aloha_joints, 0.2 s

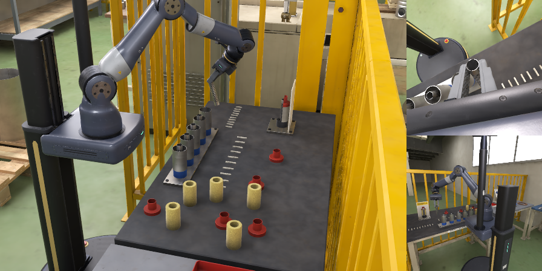R joints -38 51 63 28 92 45, 371 376 227, -59 14 -80, 22 98 1, 18. Torso joints 576. Base. Camera 813 -1412 908, -23 86 -45, 97 26 0
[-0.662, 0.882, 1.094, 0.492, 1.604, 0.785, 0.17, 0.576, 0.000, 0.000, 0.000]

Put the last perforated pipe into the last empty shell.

[-0.577, 0.883, 1.117, 0.571, 1.734, 0.743, 0.00, 0.576, 0.000, 0.000, 0.000]
